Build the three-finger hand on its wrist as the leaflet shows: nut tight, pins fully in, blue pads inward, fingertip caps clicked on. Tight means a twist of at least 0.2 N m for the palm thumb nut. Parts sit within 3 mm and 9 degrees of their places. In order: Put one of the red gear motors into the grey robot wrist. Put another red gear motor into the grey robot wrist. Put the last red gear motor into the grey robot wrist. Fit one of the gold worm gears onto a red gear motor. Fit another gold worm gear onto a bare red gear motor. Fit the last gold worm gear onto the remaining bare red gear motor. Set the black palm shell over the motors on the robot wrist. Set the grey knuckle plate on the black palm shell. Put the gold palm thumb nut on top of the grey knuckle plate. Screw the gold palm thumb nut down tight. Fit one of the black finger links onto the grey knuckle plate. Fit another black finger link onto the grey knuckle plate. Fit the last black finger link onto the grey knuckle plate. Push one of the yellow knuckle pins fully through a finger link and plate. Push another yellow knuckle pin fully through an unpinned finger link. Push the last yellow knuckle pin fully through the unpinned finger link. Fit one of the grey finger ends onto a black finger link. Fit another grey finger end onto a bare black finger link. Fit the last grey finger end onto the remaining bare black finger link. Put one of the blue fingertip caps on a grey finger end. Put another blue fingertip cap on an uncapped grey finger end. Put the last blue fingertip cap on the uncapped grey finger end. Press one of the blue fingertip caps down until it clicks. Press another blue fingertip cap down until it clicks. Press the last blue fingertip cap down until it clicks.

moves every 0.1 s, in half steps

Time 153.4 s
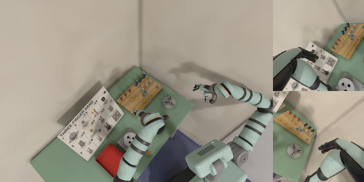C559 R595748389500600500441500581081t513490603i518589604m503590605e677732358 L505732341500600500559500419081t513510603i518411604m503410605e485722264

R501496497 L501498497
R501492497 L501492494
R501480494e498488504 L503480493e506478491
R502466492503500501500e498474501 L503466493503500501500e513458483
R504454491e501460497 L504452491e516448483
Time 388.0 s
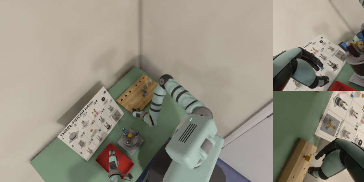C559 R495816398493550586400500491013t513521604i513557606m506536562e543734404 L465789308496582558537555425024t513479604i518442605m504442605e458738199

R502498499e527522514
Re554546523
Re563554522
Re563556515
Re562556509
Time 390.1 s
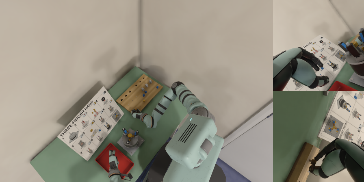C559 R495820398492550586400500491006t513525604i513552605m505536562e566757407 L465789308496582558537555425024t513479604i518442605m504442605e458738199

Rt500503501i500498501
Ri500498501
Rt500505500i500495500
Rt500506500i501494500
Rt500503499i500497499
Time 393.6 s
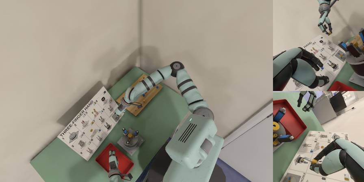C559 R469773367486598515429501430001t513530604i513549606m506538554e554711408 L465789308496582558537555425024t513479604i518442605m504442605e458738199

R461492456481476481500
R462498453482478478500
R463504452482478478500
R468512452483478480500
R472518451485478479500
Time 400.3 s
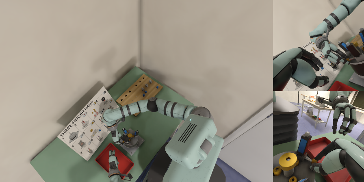C559 R475802333549587492484500401001t513530605i513549606m506538554e525756376 L465790308496582558537555425024t513479604i518442605m504442605e458738199

R507498500
R507498500
hold
hold
hold
R503498501
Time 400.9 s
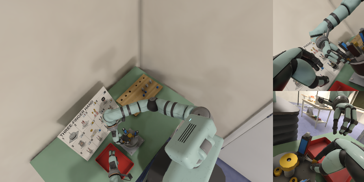C559 R475802332549587492484499401001t512530605i513549606m506538554e525757377 L465790308496582558537555425024t513479604i518442605m504442605e458738199

R500500500
R497498502
R492498503
R494498501
R497498502
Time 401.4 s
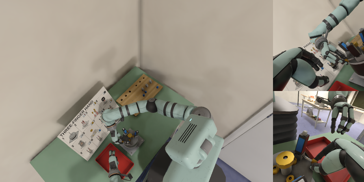C559 R473802333549587492484499401001t514529605i513549606m506538554e523756375 L465790308496582558537555425024t513479604i518442605m504442605e458738199

hold
Rt499508498i502490497
R503498501
hold
hold
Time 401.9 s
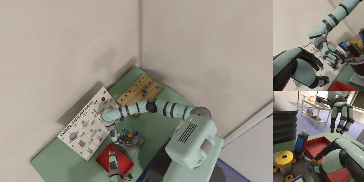C559 R473802333549587492484499401001t513529605i514548606m506538554e523756374 L465789308496582558537555425024t513479604i518442605m504442605e458738199

R504500500501502497500
R506500499500504496500
R509500499
R512500500499502498500
R512502500
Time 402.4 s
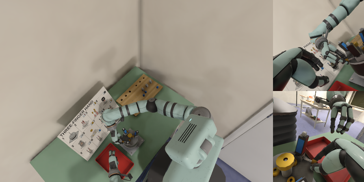C559 R474802332551586490482500402001t513529605i514548606m506538554e523756375 L465790308496582558537555425024t513479604i518442605m504442605e458738199

R511502498
R511502498
R510502501
hold
R507502500
hold
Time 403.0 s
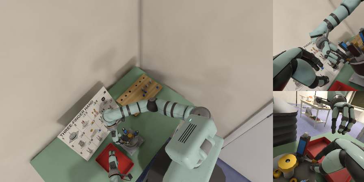C559 R475802332551586490482500402001t512529605i514548606m506538554e524757376 L465790308496582558537555425024t513479604i518442605m504442605e458738199

hold
hold
hold
R504502500
R501502502
R497500502
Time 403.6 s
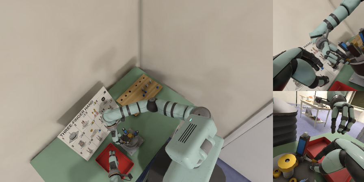C559 R474802332551586490482500402001t514529605i514548606m506538554e524756376 L465789308496582558537555425024t513479604i518442605m504442605e458738199

R495500503
R495500503
R497500502
R498500501
hold
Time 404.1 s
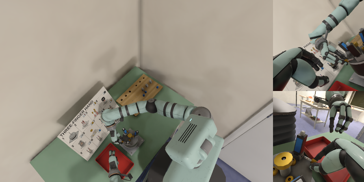C559 R473802333551585490482500402001t515529605i514548606m506538554e523756374 L465789308496582558537555425024t513479604i518442605m504442605e458738199

hold
hold
R504498500499496503500
R506498499499492503500
R509498499501494502500
R511498498501496502500
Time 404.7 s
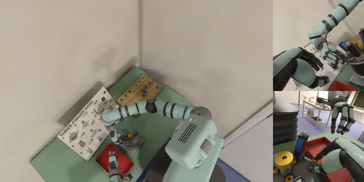C559 R473802332550586492485500401001t513529605i514548606m506538554e522756374 L465790308496582558537555425024t513479604i518442605m504442605e458738199

R511498498
R509498499
R509498499
R509498499
R507498500t502509497i501491497
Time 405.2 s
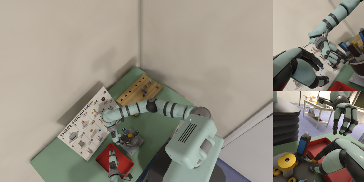C559 R475802332550586493486500401001t512529605i514548606m506538554e524756375 L465789308496582558537555425024t513479604i518442605m504442605e458738199

hold
hold
R506498501
hold
hold
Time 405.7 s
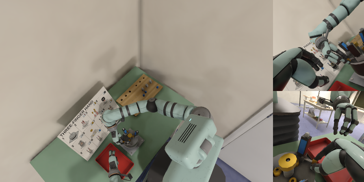C559 R475802332550586493486500401001t512529605i514548606m506538554e524756375 L465790308496582558537555425024t513479604i518442605m504442605e458738199

R504498500
hold
hold
hold
hold
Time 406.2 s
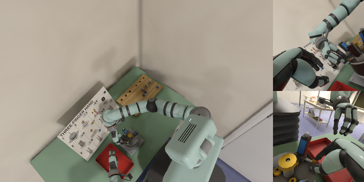C559 R475802332550586493486500401001t512529605i514548606m506538554e524756375 L465790308496582558537555425024t513479604i518442605m504442605e458738199

hold
hold
hold
hold
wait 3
Rt503509497
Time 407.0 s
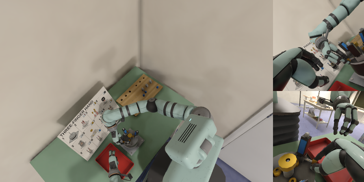C559 R475802332550586493486500401001t512529605i514548606m506538554e524756375 L465790308496582558537555425024t513479604i518442605m504442605e458738199

hold
hold
hold
hold
R498498501
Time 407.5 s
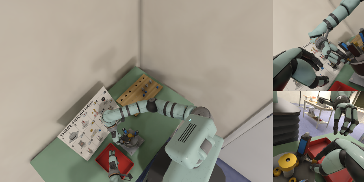C559 R475802332550586493486500401001t513529605i514548606m506538554e524756375 L465790308496582558537555425024t513479604i518442605m504442605e458738199

R494498501
R497498502500508500500
R502498503499516498500
R507498503499516498500
R507498503501512497500
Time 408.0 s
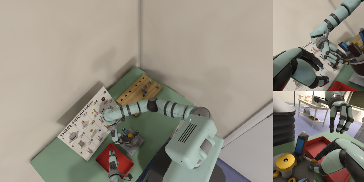C559 R474802332550586488478500403001t514529605i514548606m506538554e525757377 L465790308496582558537555425024t513479604i518442605m504442605e458738199

R506498501499508498500
hold
hold
hold
hold
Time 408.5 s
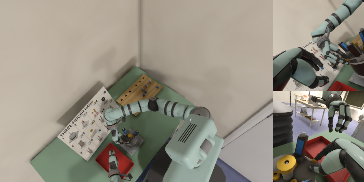C559 R474803332550585486474499403001t515529605i514548606m506538554e526758378 L465790308496582558537555425024t513479604i518442605m504442605e458738199

R503496501t500508498
hold
hold
hold
hold
hold
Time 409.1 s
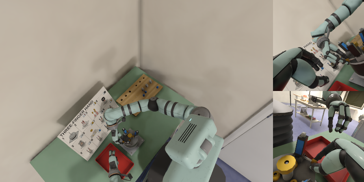C559 R474802332550585486474499403001t514529605i514548606m506538554e526758378 L465789308496582558537555425024t513479604i518442605m504442605e458738199

hold
hold
hold
hold
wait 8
R502498499511496498500t499508498
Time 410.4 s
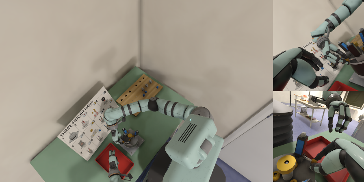C559 R474802332551585487475501403001t514529605i514548606m506538554e526758378 L465790308496582558537555425024t513479604i518442605m504442605e458738199

R501498497520490497500
R502498496522488498500
R502498496520490497500
R501496497515492498500
R502496499513494499500
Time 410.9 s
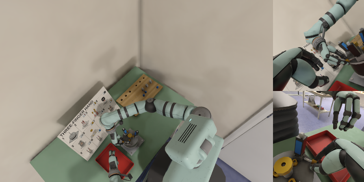C559 R474803332553584507484519403001t512529605i514548606m506538554e521753373 L465790308496582558537555425024t513479604i518442605m504442605e458738199

R502496499507496500500
hold
hold
R506496501501504506500t502509497
R507494500502510511500
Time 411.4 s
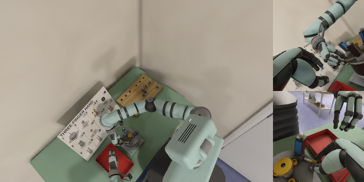C559 R474802332551586509482521404001t513529605i514548606m506538554e521752374 L465790308496582558537555425024t513479604i518442605m504442605e458738200

R507492500499510510500
R506494501500506507500
R503496501
hold
hold
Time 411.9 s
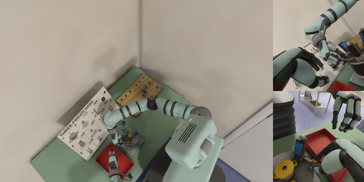C559 R474802332548588507478520405001t513529605i514548606m506538554e523753378 L465790308496582558537555425024t513479604i518442605m504442605e458738199

hold
hold
R506498501
R506500501
R507500500
R507498500
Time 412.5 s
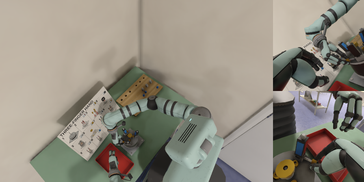C559 R475802332548588507478520405001t513529605i514548606m506538554e524753378 L465789308496582558537555425024t513479604i518442605m504442605e458738199

R507496500499500498500
R507496500
R507498500
R506498499499500498500
hold
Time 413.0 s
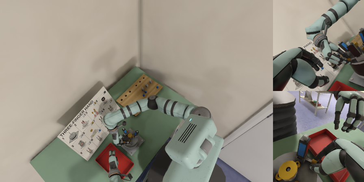C559 R476802332549587507478520404001t513529605i514548606m506538554e524754378 L465790308496582558537555425024t513479604i518442605m504442605e458738199

hold
hold
R506496501494498501500
R508496502485498502500
R513498502482498502500
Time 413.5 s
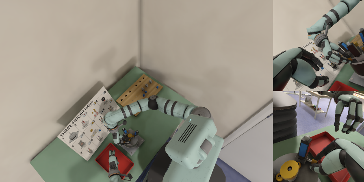C559 R476802332548588501479513403001t513529605i514548606m506538554e525755379 L465790308496582558537555425024t513479604i518442605m504442605e458738199

R514500503482500502500
R513498502486500500500
R512498500490500499500
R511498498494500499500
R511498498
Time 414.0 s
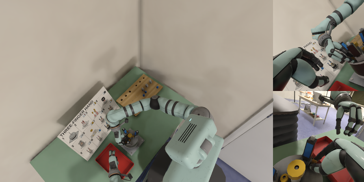C559 R479802331549587492479503402001t513529605i514548606m506538554e529758381 L465789308496582558537555425024t513479604i518442605m504442605e458738199

hold
R507498500
hold
R506498501
hold
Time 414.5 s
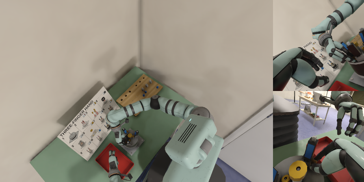C559 R480802331549587492479503402001t513529605i514548606m506538554e529759382 L465790308496582558537555425024t513479604i518442605m504442605e458738199

hold
hold
R506498501
hold
R506498501
Rt502506499i501493498
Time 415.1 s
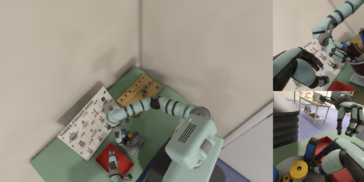C559 R480802331549587492479503402001t513529605i514548606m506538554e529759382 L465790308496582558537555425024t513479604i518442605m504442605e458738199

Rt500502499i500498499
R503496501t500499500i500501500
Rt500499500i500501500
Rt500498500i500502500
Rt501498500i500502500
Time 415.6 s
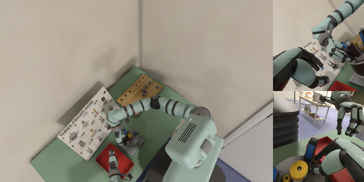C559 R480802331549587492479503402005t513527605i514551606m506538554e529758382 L465789308496582558537555425024t513479604i518442605m504442605e458738199

Rt500495500i499506500m500500501
Rt500496500m500498503
Rm500500503
Ri500501500m500498504
R500494500m499500505
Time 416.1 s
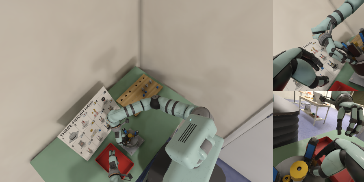C559 R480802331549587492479503402011t513523605i513556606m506536558e529758382 L465790308496582558537555425024t513479604i518442605m504442605e458738199

R496488500
R492478503m500501503
R490472504i500499499
R493462507500502500500 L505496504
R500454512500506500500m500500501 L507494512
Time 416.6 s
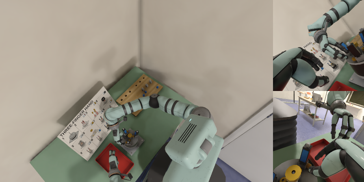C559 R477795332549587492478503403011t513523605i513555605m506537562e527755382 L465789309496581558537555425024t513479604i518442605m504442605e458738200

R510450531500514500500t500499500i500502500 L511492521498498497500
R519452554497524499500 L513492532497494495500
R525464571496532498500 L518488548497492492500
R531478580497536495500 L523484559498492489500
R534488580497536495500 L522486555496492490500e475512565
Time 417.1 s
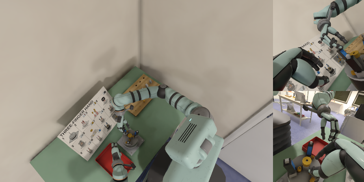C559 R483786349546586477452502412012t513522605i513557605m505537562e540751397 L469787320499583556545550426024t513479604i518442605m504442605e453742211

R533494576498536497500e571494550 L518488541496494493500e482506554
R532500574498536497500e571494543 L513490525498496497500e491506534
R530502571496536498500 L508492514e495504522
R531506568496536498500 L504494507e497502511
R531508568496536498500 Le500500507
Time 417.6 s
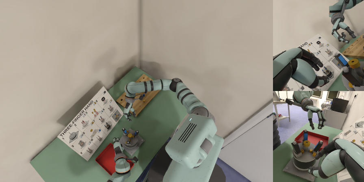C559 R491787369537584460425501434012t513522605i513557605m505537562e561750408 L471786326500584554548548427024t513479604i518442605m504442605e450743220

R531510568496536498500
R530514566496536498500 L502498499
R530514566497536499500 L502498499
R531516565497536499500
R530518564497536499500
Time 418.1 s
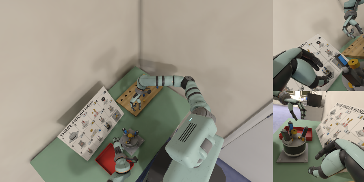C559 R498792388521582446406501465012t513522605i513557605m505537562e580750412 L471786326500584555548548427024t513479604i518442605m504442605e450743220

R531520565497536499500
R531524565497536499500
R532526567497536499500
R533532569496536500500
R533536569496536500500
